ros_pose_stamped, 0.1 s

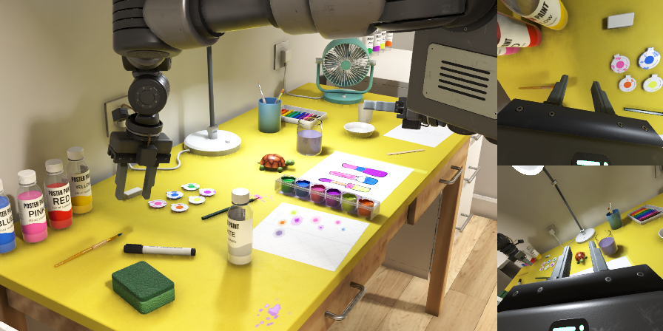R 537 -192 168, 89 46 -7, 42 -86 -29, 33. L 617 372 65, 9 18 -98, -9 -98 -19, 44. Camera -398 806 591, 75 -53 -40, -57 -82 1
right_pose: {position: {x: 0.5371, y: -0.1916, z: 0.1681}, orientation: {x: -0.729, y: -0.066, z: -0.631, w: 0.256}}
right_gripper: {position: 0.0327}
left_pose: {position: {x: 0.6170, y: 0.3719, z: 0.0647}, orientation: {x: -0.993, y: 0.051, z: -0.038, w: 0.095}}
left_gripper: {position: 0.0444}

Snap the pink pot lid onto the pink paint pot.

right_pose: {position: {x: 0.5372, y: -0.1917, z: 0.1683}, orientation: {x: -0.729, y: -0.066, z: -0.632, w: 0.257}}
left_pose: {position: {x: 0.6244, y: 0.3594, z: 0.0624}, orientation: {x: -0.993, y: -0.030, z: -0.065, w: 0.088}}
